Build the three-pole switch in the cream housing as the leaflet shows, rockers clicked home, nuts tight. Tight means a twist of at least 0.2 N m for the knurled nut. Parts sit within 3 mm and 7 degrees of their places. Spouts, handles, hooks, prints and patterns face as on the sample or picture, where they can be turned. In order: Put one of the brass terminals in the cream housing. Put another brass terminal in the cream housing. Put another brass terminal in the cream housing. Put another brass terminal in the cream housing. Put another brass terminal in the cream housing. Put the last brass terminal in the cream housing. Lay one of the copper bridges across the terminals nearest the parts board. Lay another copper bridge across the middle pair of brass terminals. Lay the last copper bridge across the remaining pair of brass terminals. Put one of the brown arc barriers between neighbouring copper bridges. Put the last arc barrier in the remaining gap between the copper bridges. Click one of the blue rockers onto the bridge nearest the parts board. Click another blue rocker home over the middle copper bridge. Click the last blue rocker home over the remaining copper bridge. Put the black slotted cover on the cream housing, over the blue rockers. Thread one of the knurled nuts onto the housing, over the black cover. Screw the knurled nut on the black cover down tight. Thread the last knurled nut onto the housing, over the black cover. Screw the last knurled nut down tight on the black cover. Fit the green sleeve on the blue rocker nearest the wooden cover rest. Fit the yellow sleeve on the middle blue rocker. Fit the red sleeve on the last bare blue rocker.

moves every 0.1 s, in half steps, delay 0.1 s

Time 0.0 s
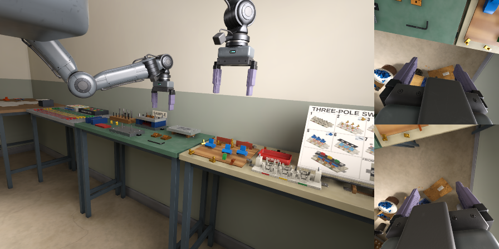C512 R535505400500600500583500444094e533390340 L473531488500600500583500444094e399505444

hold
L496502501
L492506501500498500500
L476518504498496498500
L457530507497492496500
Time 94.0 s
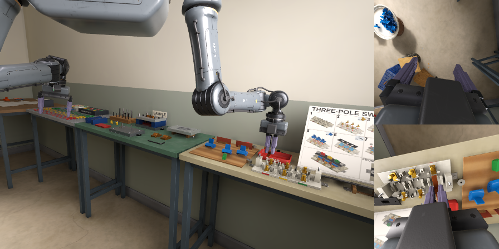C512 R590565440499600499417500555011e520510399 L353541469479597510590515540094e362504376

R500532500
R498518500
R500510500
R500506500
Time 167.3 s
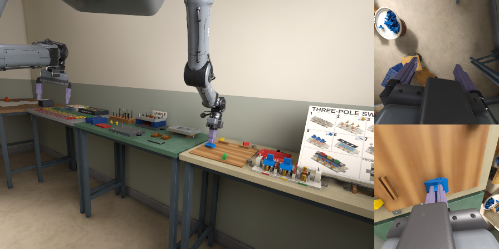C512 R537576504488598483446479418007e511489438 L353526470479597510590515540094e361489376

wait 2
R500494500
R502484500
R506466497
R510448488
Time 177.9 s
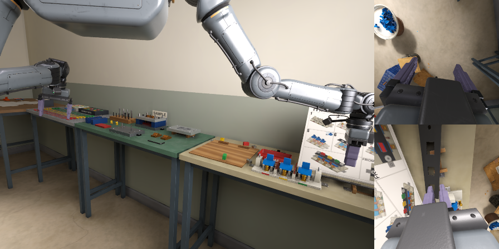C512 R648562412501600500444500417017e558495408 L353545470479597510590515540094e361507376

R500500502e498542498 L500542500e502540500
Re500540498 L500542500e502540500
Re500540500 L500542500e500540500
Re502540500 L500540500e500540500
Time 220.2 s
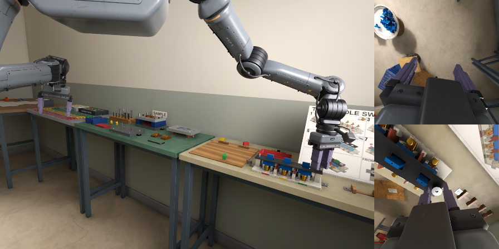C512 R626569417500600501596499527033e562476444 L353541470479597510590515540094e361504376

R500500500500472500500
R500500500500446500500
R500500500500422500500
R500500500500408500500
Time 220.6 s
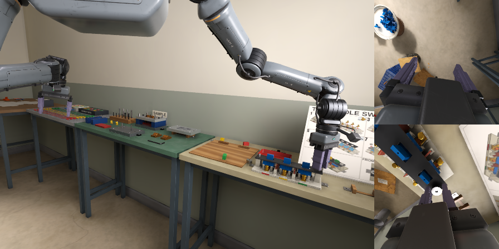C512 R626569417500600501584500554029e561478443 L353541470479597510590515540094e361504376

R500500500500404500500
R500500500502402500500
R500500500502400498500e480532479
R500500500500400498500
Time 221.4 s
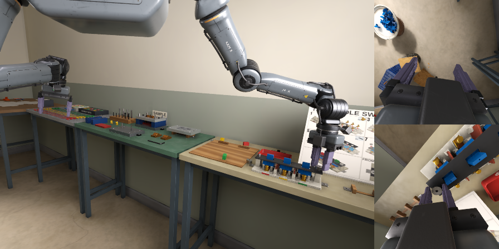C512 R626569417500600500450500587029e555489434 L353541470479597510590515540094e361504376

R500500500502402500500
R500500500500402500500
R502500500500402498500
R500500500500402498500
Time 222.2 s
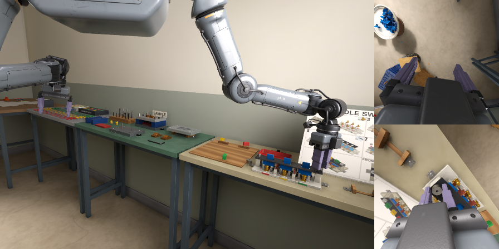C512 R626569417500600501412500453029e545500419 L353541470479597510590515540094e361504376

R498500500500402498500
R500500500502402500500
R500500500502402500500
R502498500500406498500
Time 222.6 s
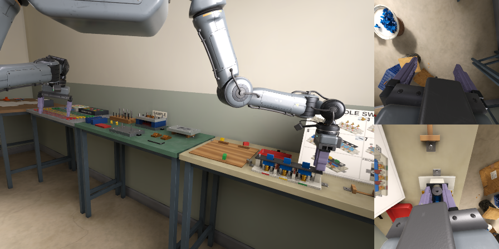C512 R626569417500600501469501405029e540503414 L353541470479597510590515540094e361504376

R500500500500418498500
R500502500500436500500
R502500500500464500500
hold
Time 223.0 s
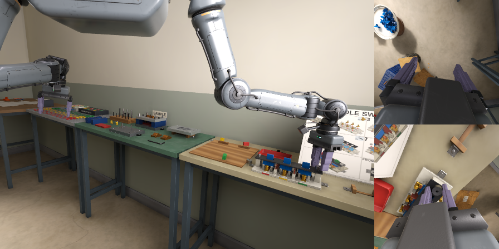C512 R626569417500600500525501403029e537505410 L353541470479597510590515540094e361504376

hold
R498500502502500500471
hold
R500500500
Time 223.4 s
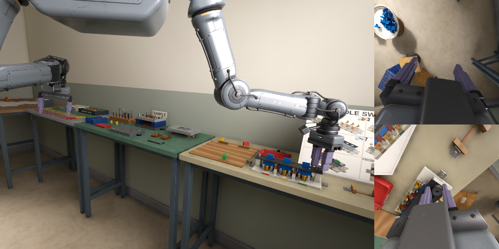C512 R626569417500600501527501404029e537505411 L353541470479597510590515540094e361504376

hold
hold
hold
hold
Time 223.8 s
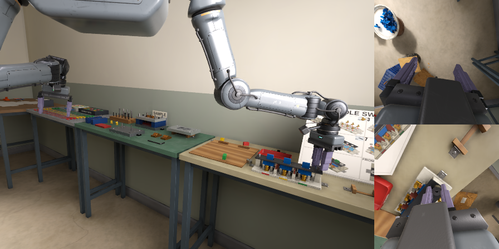C512 R626569417500600501527501404023e537505411 L353541469479597510590515540094e361504376

hold
R500500502500528500500
R500500502500560500500
R500500502500580500500
R500500502500594502500
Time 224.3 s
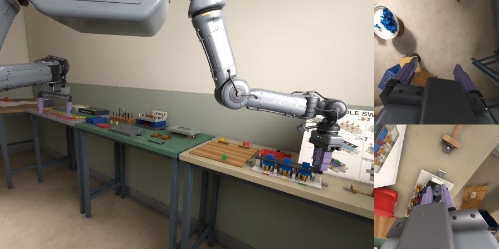C512 R626569417500600501497501400023e538504411 L353541469479597510590515540094e361504376

R500500502500600502500
R500500502500602502500
R500500502500602502500
R500500502502602502500
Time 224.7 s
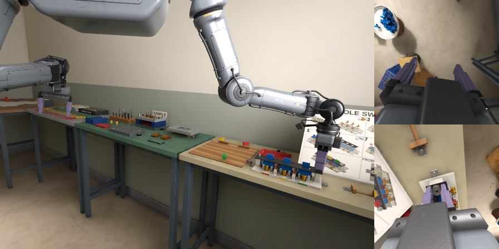C512 R626569417500600501429500429023e541502415 L353541469479597510590515540094e361504376

R500500502502602500500
R500500502500604500500
R500500502502604502500
R500500502502602502500
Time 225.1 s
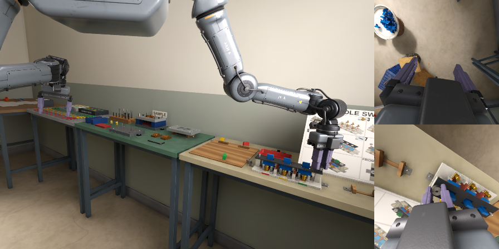C512 R626569417500600501400500500023e546499422 L353541470479597510590515540094e361504376

R500500502500602502500
R500500502500602502500
R500500502502602502500
R500500502502602500500
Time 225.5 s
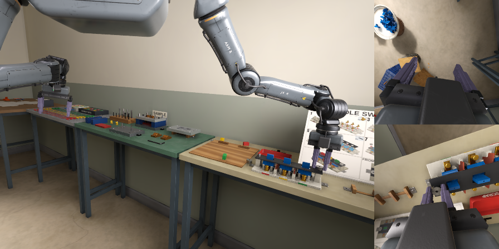C512 R626569417500600501429500570023e552492431 L353541470479597510590515540094e361504376

R500498502500602502500e516476526
R500498502502602502500
R500498500502602502500
R500498500500602502500
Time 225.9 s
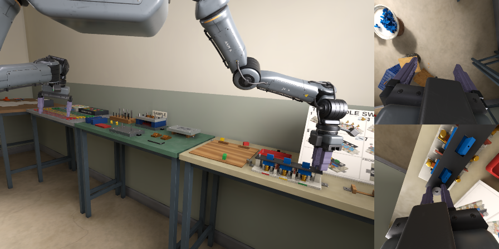C512 R626569417500600501499499600023e555487437 L353541470479597510590515540094e361504376

R500498500500602502500
R500498500500600500500
R500498500500600500500
R500498500502598502500e516476512
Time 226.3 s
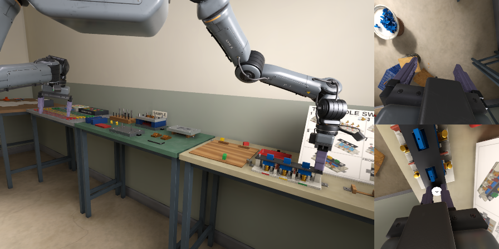C512 R626569417500600501570499572023e559480442 L353541470479597510590515540094e361504376

R500498500502586502500
R500498500500568500500
R500498500500538500500
hold
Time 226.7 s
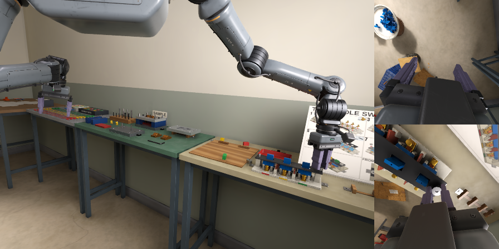C512 R626569417500600501598499521023e562476444 L353541470479597510590515540094e361504376

hold
R500498500500500500510
R500498500500500500506
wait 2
R500500500500496500500
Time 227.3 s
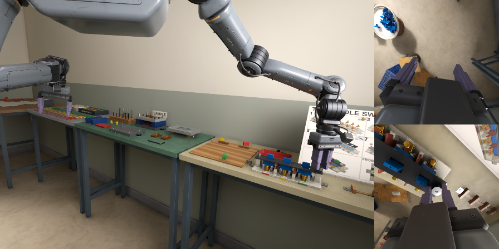C512 R626569417500600501598499519033e563475445 L353541470479597510590515540094e361504376

R500500500500472500500
R500500500500444500500
R500502500500422500500
R498502500500408500500e483530482
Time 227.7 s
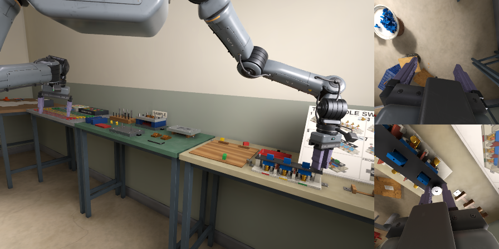C512 R626569417500600501592499540029e562477444 L353541470479597510590515540094e361504376

R500500500500402498500
R500500500500400498500
R500500500500402500500
R500500500500402500500
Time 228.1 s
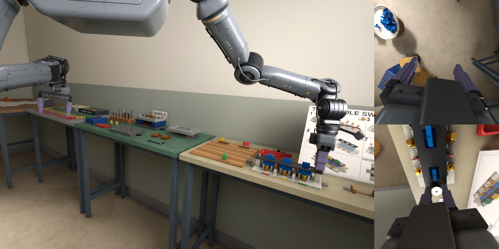C512 R626569417500600501540499592029e558483440 L353541470479597510590515540094e361504376

R500500500502400500500e482528475
R500502500500402500500
R500502498500402498500
R500500500502400498500
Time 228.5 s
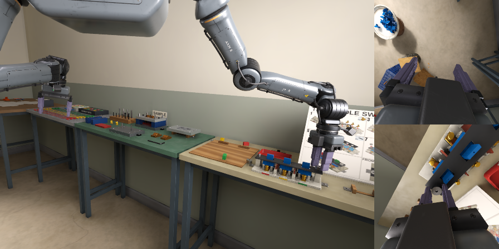C512 R626569417500600501466499594029e555488435 L353541470479597510590515540094e361504376

R500500500500402500500
R500500500500402500500e480528465
R500500500502400498500
R500500500502402498500
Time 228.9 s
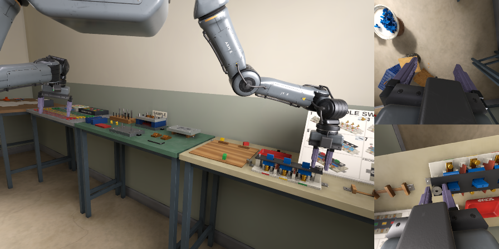C512 R626569417500600501410500544029e551494428 L353541470479597510590515540094e361504376

R500500500500402500500
R502500500500402500500
R502500500500402498500
R500500500502402498500
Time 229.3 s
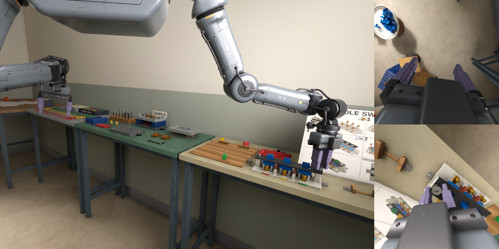C512 R626569417500600501405500468029e546499420 L353541470479597510590515540094e361504376

R498500500502402500500
R500500500500402498500
R502500500500402498500
R500500500500404500500
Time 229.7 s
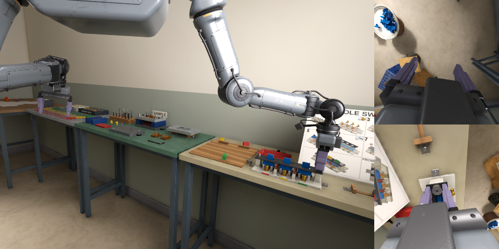C512 R626569417500600501454501411029e540503414 L353541470479597510590515540094e361504376

R500500500502402498500
R500500500502402498500
R500500500500402500500
R502500502500404500500
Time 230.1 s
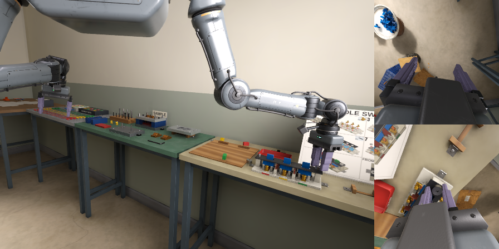C512 R626569417500600501528501404029e537505410 L353541470479597510590515540094e361504376

R500500500500418498500
R498500500500434498500
R500500500500462500500
hold
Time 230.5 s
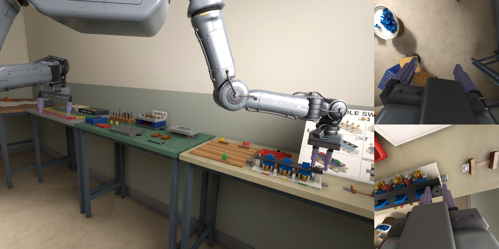C512 R626569417500600501580500440029e536506408 L353541470479597510590515540094e361504376

hold
R498502500500502500471
hold
R500500500
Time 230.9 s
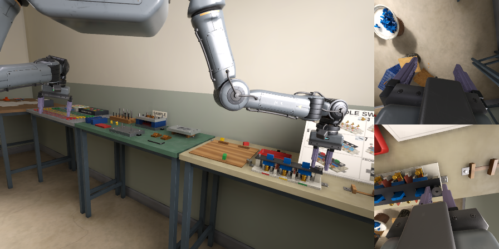C512 R626569417500600501583500444029e536505408 L353541470479597510590515540094e361504376

hold
hold
hold
R500498500502528500500
R500498500502558500500
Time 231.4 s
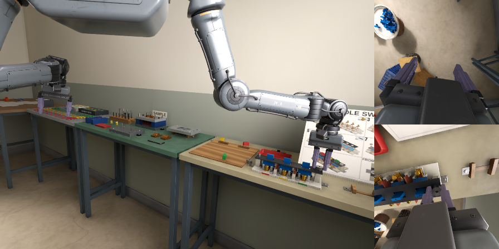C512 R626569417500600501583500444023e536505408 L353541470479597510590515540094e361504376

R500498500500580502500
R500498502500596502500
R500498502502602502500
R500498502502602502500
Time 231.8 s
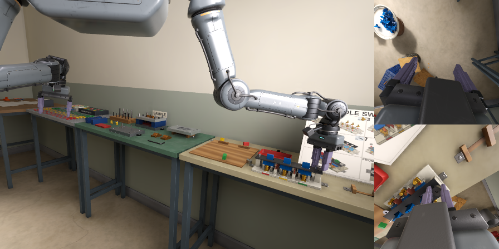C512 R626569417500600500539500408023e537505410 L353541470479597510590515540094e361504376

R498498502502600502500
R498498502502602502500
R498498502502602502500
R500498502502602502500
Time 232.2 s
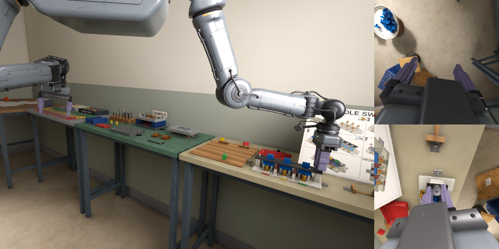C512 R626569417501600500462500408023e539504413 L353541470479597510590515540094e361504376

R500498502502602502500
R500498502502602502500e528480536
R500498502502602502500
R500498502502602500500
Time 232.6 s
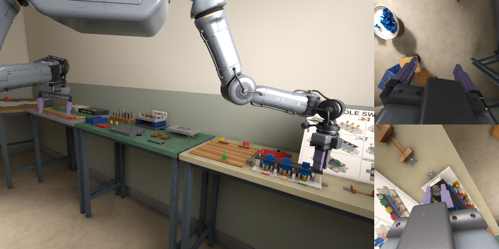C512 R626569417500600500408500462023e545500419 L353541470479597510590515540094e361504376

R500498502502602500500
R500498502502602500500
R500498502502602500500
R500498502502602502500
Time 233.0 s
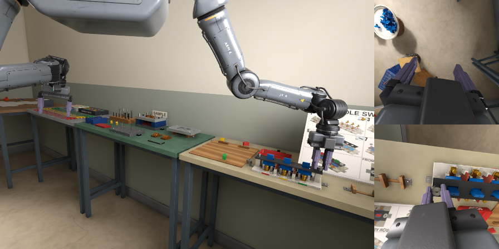C512 R626569417500600500408500538023e550495428 L353541470479597510590515540094e361504376

R500498502502602502500
R500498502502602500500
R500498502502602500500e516476524
R502498502502598502500
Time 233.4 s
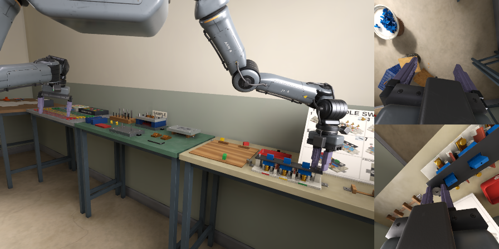C512 R626569417500600501462500593023e554488436 L353541470479597510590515540094e361504376

R502498502502586502500
R502498500500572502500
R502498500500562500500
R500498500500556500500
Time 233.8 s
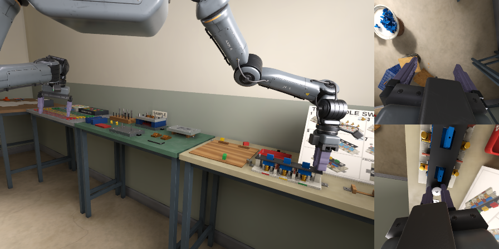C512 R626569417500600501528499596023e558483439 L353541470479597510590515540094e361504376

R500498500500548500500
R500498500500538500500
R500498500502524500500
hold
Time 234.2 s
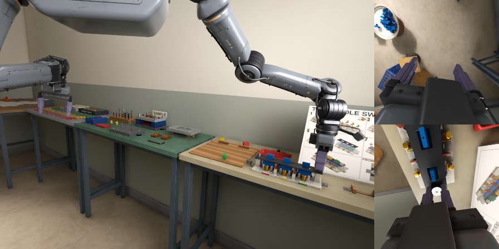C512 R626569417500600501559500581023e559480442 L353541470479597510590515540094e361504376

R502498500500504500500
hold
hold
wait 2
R502496500
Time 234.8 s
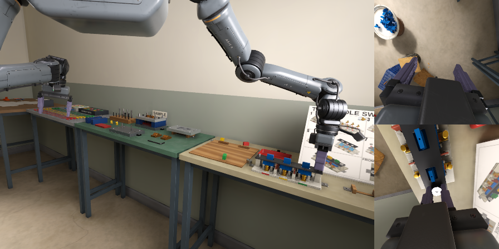C512 R626569417500600501561499579023e560480442 L352541470479597510590515540094e361504376

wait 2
R502496498500518500500
R502496498500534500500e503496504
R502496498500540500500
R502496500500536500500
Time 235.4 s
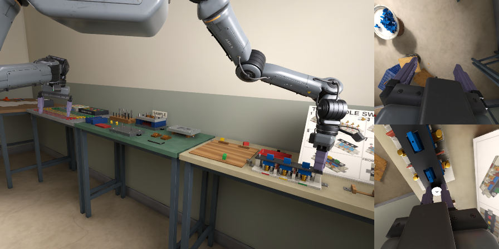C512 R626569417500600501572499569023e560480442 L352541470479597510590515540094e361504376

R502496500500524500500
hold
hold
hold
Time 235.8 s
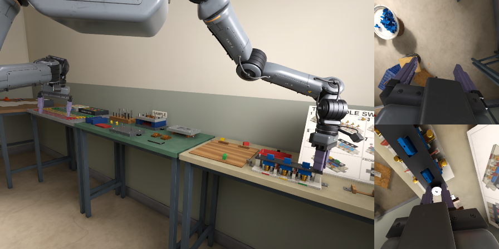C512 R626569417500600501580499560024e561479442 L352541470479597510590515540094e361504376

hold
hold
R500494500
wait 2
R500494500500518500500
R500494500500534500500
R500494500500538500500
